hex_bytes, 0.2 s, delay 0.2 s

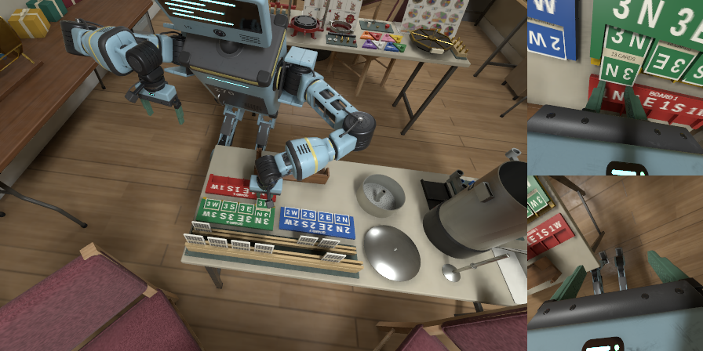R -304 591 637, 0 100 0, -95 0 30, 110. L 55 805 451, 2 99 11, -99 1 11, 34. Base. Camera 833, 5 83 56, 100 -6 0

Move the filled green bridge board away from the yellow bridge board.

80080080080080080000085C8067FA800800800B10800800800
